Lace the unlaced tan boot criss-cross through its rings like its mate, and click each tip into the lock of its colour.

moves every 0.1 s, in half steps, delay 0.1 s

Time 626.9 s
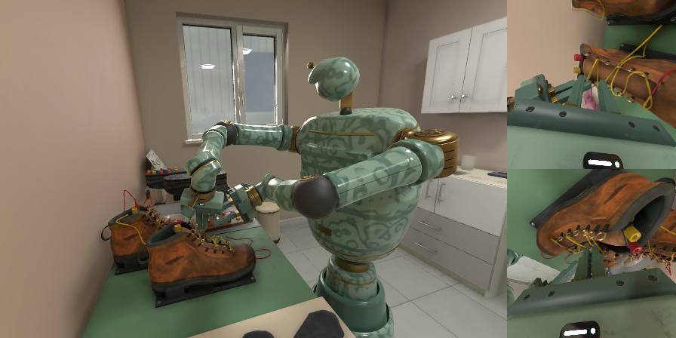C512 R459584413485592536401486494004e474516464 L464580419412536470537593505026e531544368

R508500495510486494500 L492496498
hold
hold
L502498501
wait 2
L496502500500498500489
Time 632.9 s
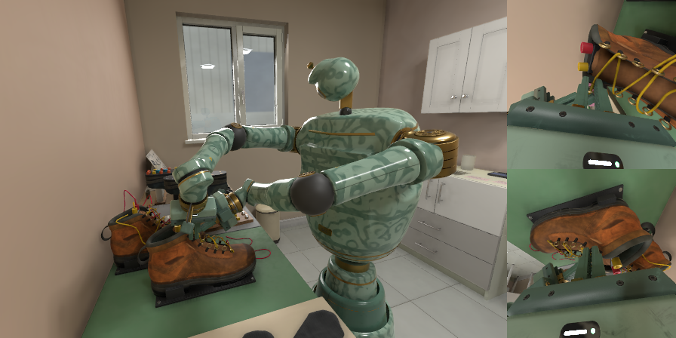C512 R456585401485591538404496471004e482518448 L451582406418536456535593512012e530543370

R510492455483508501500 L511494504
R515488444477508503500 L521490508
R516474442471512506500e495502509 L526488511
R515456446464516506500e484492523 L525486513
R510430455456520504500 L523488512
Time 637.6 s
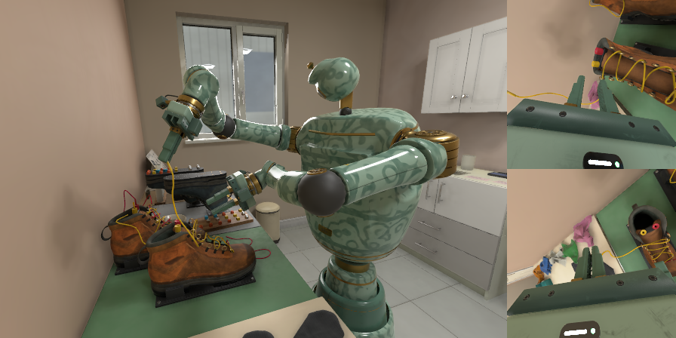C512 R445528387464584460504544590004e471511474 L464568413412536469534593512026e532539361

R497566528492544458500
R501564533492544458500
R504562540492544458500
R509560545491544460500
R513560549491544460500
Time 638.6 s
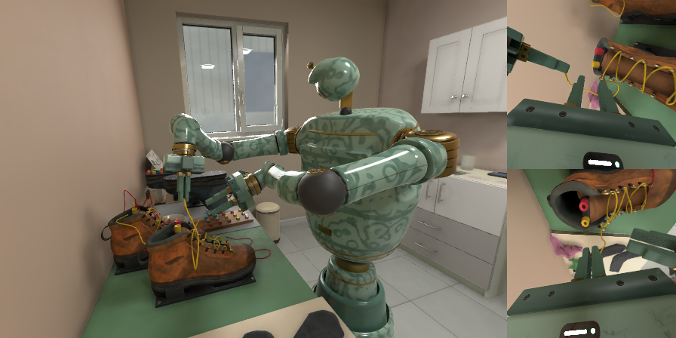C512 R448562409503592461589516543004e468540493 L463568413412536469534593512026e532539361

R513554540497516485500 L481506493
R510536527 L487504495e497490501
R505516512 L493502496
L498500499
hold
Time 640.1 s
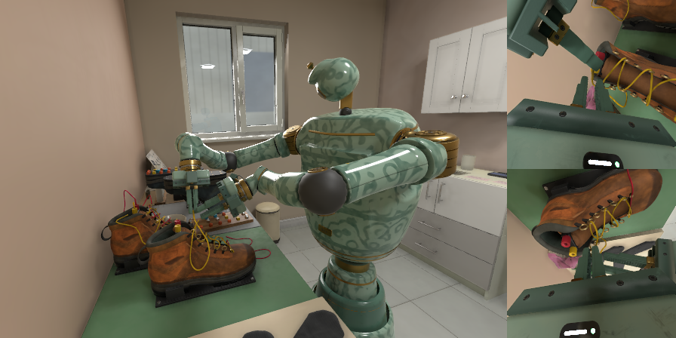C512 R451573418509590458595505531004e471550503 L455572410410536475531592523015e533539359

L482508494522502506500
L492504498511500504500
L498500499503500502485
R502500501
hold
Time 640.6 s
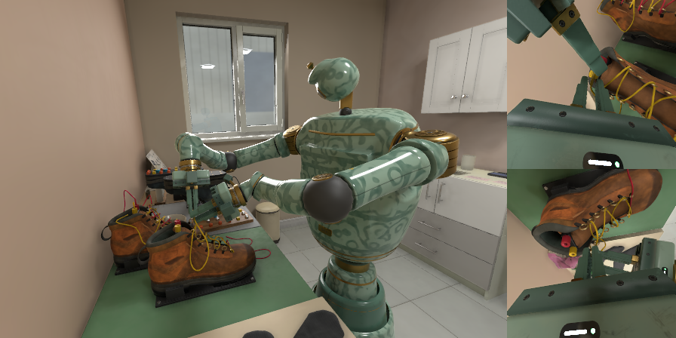C512 R451573418509590458595505531004e471550503 L452574409409536480528590535009e534541357

hold
R500500500500500500510
hold
R502498501
R498490511
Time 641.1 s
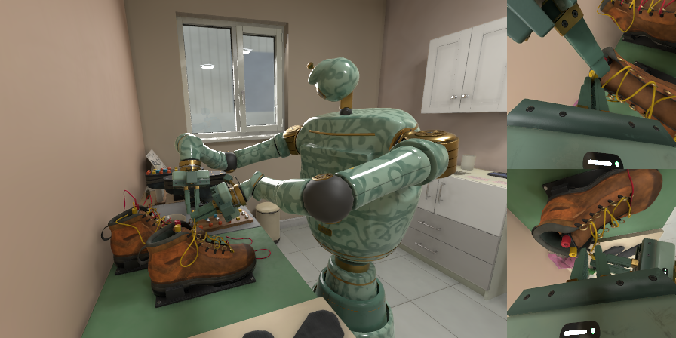C512 R451574418509590458595505531014e471550503 L452574409409536480528590535004e534541357

R495478525 L502498501498500499500
R494462538 L501498503489502498500
R496450546498500499536 L500498504478504498500e492482514
R497444552 L498496503467504497500
R498448550 L498496503461504495500
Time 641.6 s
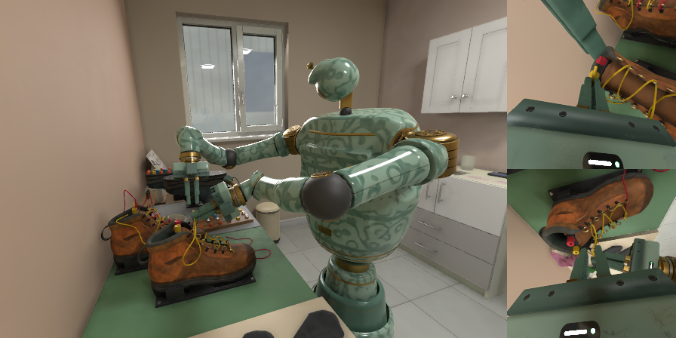C512 R450565427509590458595505530041e471545511 L452574410409535478529592524004e533538359

R499456541 L497496505453506493500
R499468530 L497494505446508493500
R500482516 L496492507440508492500e486470536
Re501504498 L496494507440508492500e487470539
L496494507440508492500e489474535
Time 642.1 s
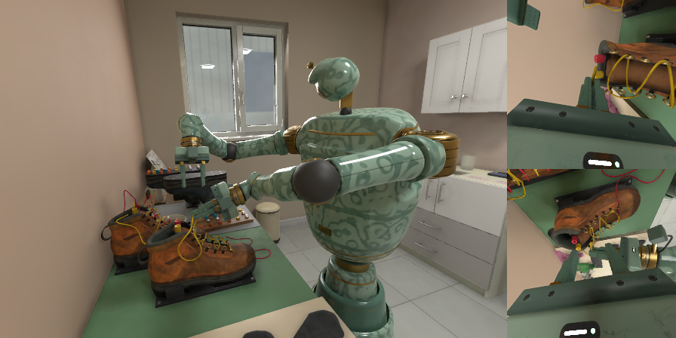C512 R449557435509590458595505530050e471541515 L450572411409528469535591478004e529532368

L497494505439510494500e490478533
L497494505437510493500e494492526
L497490505437508493500e498506520
L498492508440508492500e499518513
L496494507441510493500e498520511
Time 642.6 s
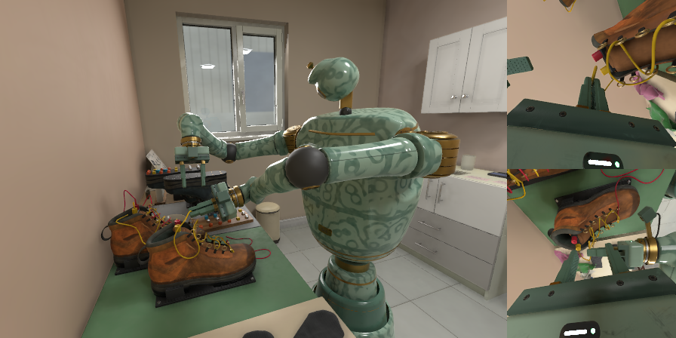C512 R449557435509590458595505531050e471542515 L449570412408516464537565434004e528530374

L496494507441510493500e501526503
L496494507441510493500e501522503
L497492505447508495500e500518500
L497494505455506497500e501508498
L498496503464506497500e500506500
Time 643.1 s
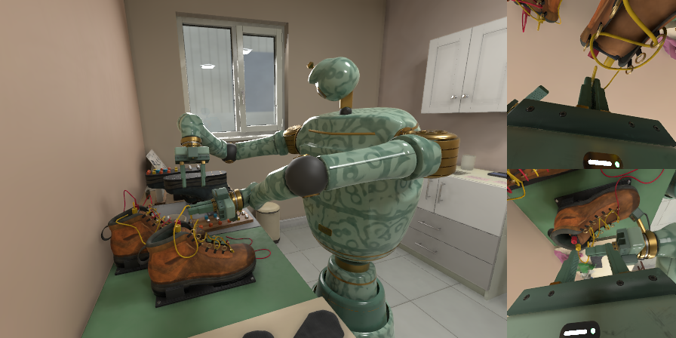C512 R449557435509590458595505531050e471542515 L448569414406504466534520408004e528535375

L500496504472504497500e502506497
L501498503485502498500
hold
hold
L503498499500500500500
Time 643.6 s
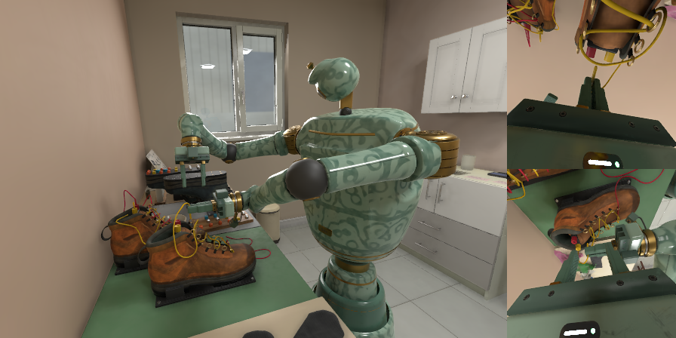C512 R449557435509590458595505531050e471542515 L447569415405500468532500405004e528536374

hold
hold
L492498490
L483496481
L479492473
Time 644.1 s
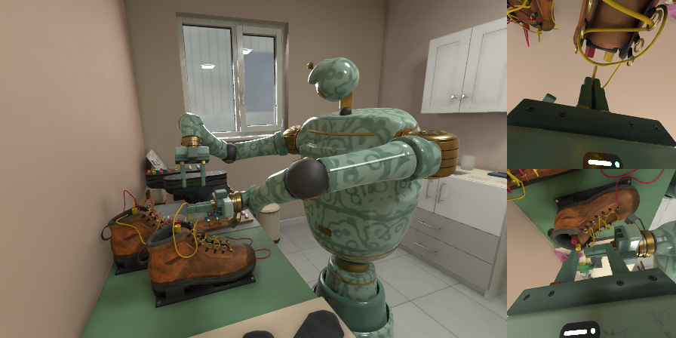C512 R449557435509590458595505531050e471542515 L446568413405500468532500405004e528535374

L476492470
L476496470
L479498473498502499500
L489504484
L497510494500500500500e502516497
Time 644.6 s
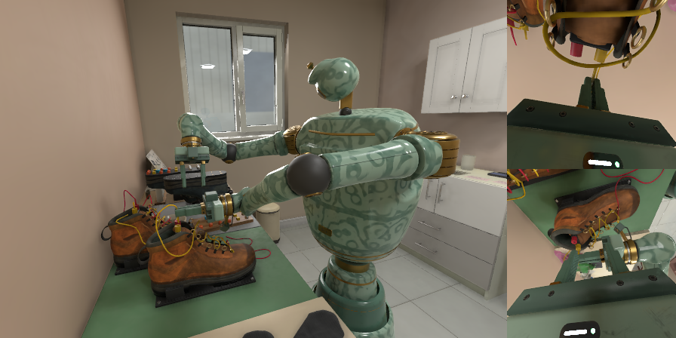C512 R449557435509590458595505531050e471542515 L440568406405500469531499405004e528533371

L500514500e504526498
L500514500e504524498
L502514501
L503514499
L502514501
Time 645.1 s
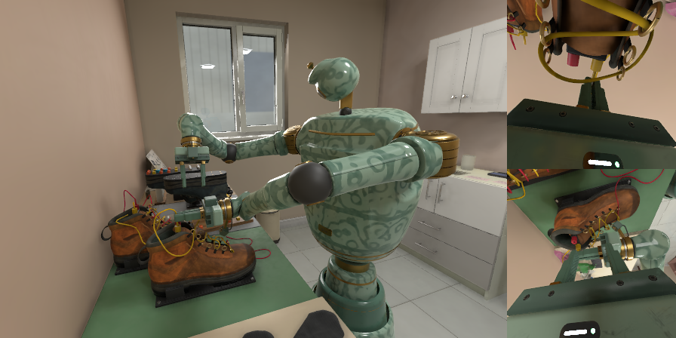C512 R449557435509590458595505531050e471542515 L440571406405499468532500405004e529538371

L502516501
L502518501
L502518501
hold
hold
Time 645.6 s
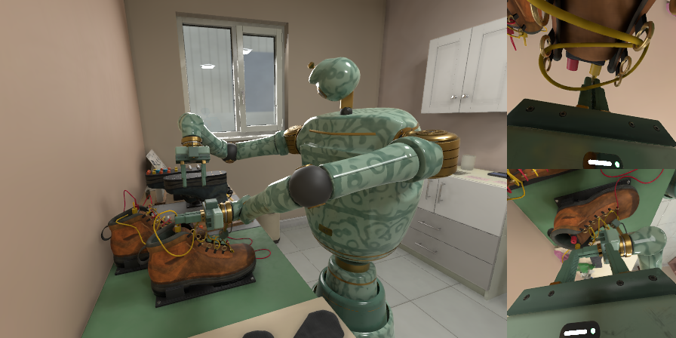C512 R450557435509590458595505531050e471542515 L440573406405497468532500405004e529540372

hold
hold
R503508511502496501494 L500514500
R508518526507488504500 L500510500
R515534549513480510500 L499504502
R523546567518472513500 L499500502
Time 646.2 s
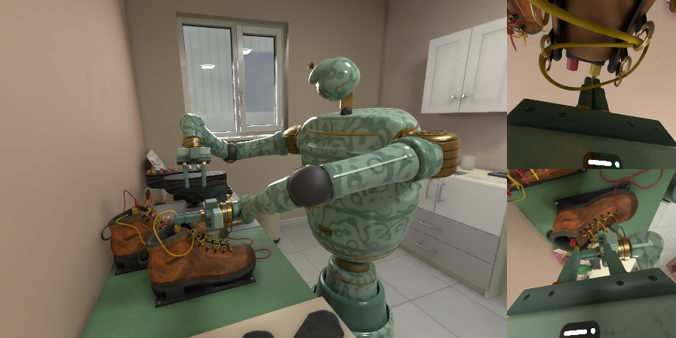C512 R451559437509591460594505534044e472542517 L440573406405498468532500405004e529540372

R528560582520468514500
R531566586521466512500 L501498503501500498510
R532570587519468511500
R531570586520468509500
R533572585518470508500
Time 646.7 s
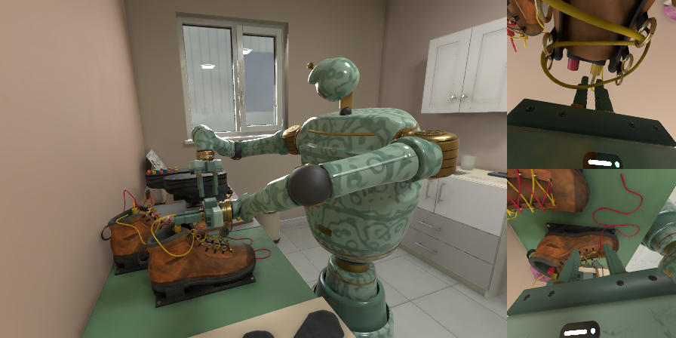C512 R458574457506597477580509560044e479541534 L440573406405500468532500405014e529539371

R533574582519470507500 L503498499
R527582572516474505500 L514498504
R524590558514478504500 L527494509
R519598546511484504500 L540490512506500501500
R518602536508488502500 L546486516518498501514
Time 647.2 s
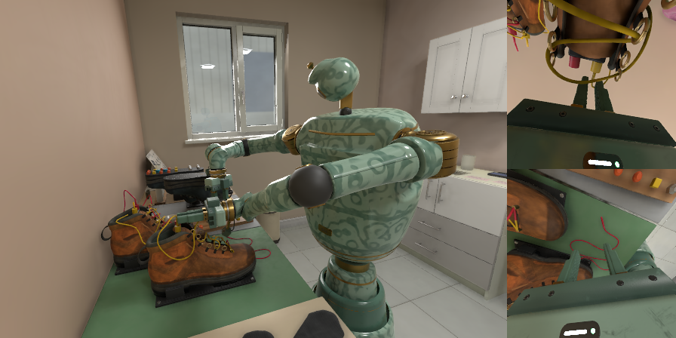C512 R465598478504600495561502580044e490541548 L444572407405500468532500405014e530540369

R514600527506492501500 L546482516534498501500e508514479
R511590521504494500500 L539480516548496501500
R506568513503496502500 L535486516556494500500
R505546508502496501500 L535492516557494501500
R502520504 L536504514557492501500
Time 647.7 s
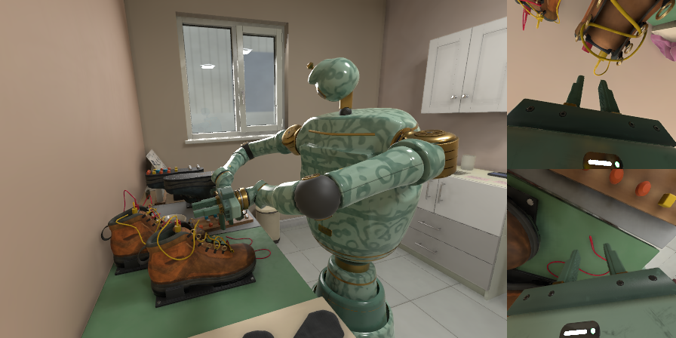C512 R468619484503600499556499583044e492546549 L453568411406510468534531411028e532544365

L536516517557490501500e519552500
R502500501 L536528517557488501500e519558507
L538534518557486501500e524564510
L539538516557486501500
L540538519557484501500
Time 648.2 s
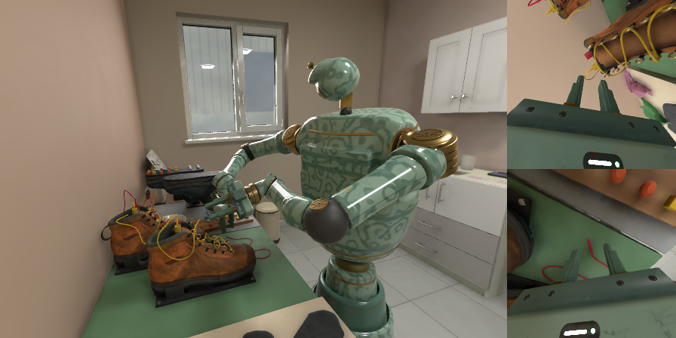C512 R468623484503600500555499584044e493547548 L463574416409526468540571442028e537559365

L541540517556482500500
R500498500 L538540518554480499500
L535540516549482499500
L533538515542484499500e530544520
L524532510531486499500
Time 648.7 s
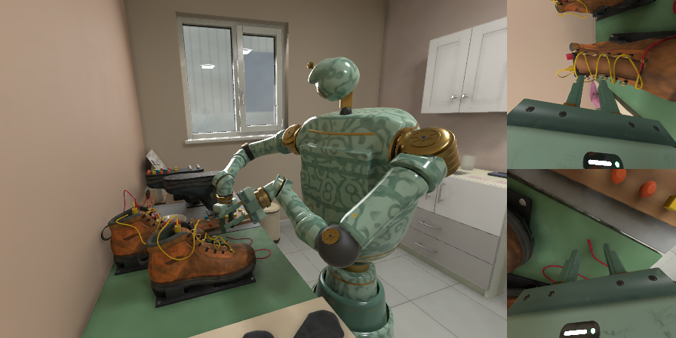C512 R468622484503600500555499584044e493546548 L474585421414542472546589494028e548578371

L517522507519490500500
L509512505510496499500
hold
hold
hold
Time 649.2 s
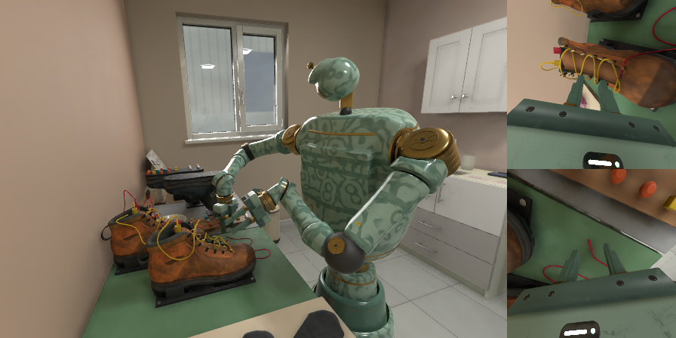C512 R468622484503600500555499584044e492546548 L477590422416546472546589508028e550581373

hold
hold
L498500499
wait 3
R501512498500500500476
R500526496500502500500
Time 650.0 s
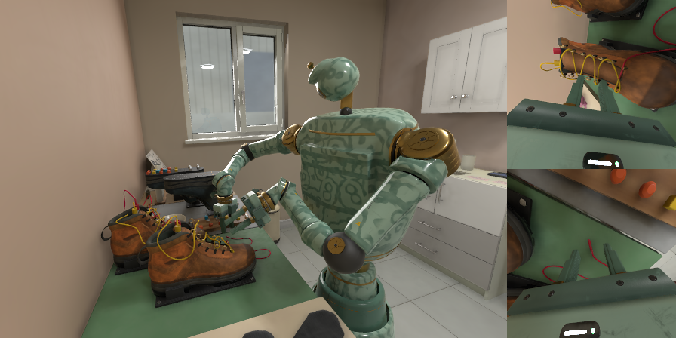C512 R468622484503600500555499584039e492547548 L477590422416546472546589507028e550581373

R501540494
R500546493
R501544494
R501536494499502502500
R502538497
